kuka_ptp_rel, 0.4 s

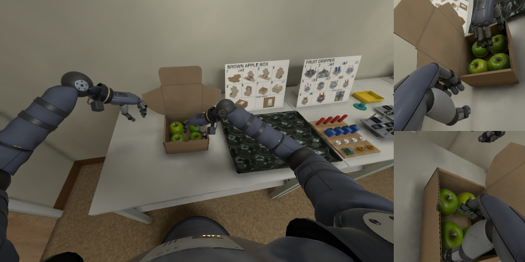R joints 46 31 -51 101 63 -65 -10, 532 -44 102, 4 7 -100, 47 88 9, 79, tips 15 1 125, 21 95 127, 4 95 126, -13 94 122, -27 95 107. L joints 63 50 -53 95 89 -70 -25, 574 200 206, 5 -3 -100, -49 87 -5, 29, tips 15 -24 125, 21 -68 125, 4 -69 125, -13 -70 122, -28 -72 109. Torso joints 661. Camera 127 -9 608, 64 -7 -77, -12 -99 0

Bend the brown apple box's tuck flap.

R: PTP_REL {A1 3.93, A2 3.12, A3 6.31, A4 4.43, A5 5.58, A6 -5.14, A7 7.72}
R: GRIP(88.1)
R: SET_thumb({thumb_x 0.0, thumb_y -3.7, thumb_z 0.0})
R: SET_index({index_x 0.4, index_y 2.6, index_z -0.9})
R: SET_middle({middle_x 0.0, middle_y 1.4, middle_z 0.0})
R: SET_ring({ring_x 0.0, ring_y 2.4, ring_z 0.0})
R: SET_little({little_x 0.6, little_y 3.6, little_z -1.8})
L: PTP_REL {A1 5.13, A2 0.11, A3 -0.82, A4 9.86, A5 -12.39, A6 2.23, A7 26.84}
L: GRIP(29.8)
